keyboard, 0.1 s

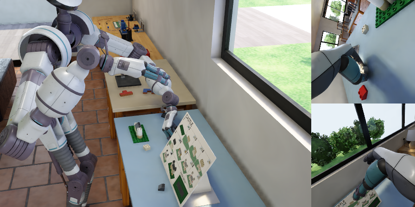R -20 506 1207, 57 61 55, 76 -14 -63, 119, tips 21 -14 152, 30 130 154, 6 130 155. L 121 1115 1685, 50 81 -32, 54 0 84, 16, tips 21 -33 153, 23 -82 155, 9 -56 79. Base. Camera 1135, 0 46 89, 100 0 0

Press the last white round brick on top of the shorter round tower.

L> r1 index 0 -2 0
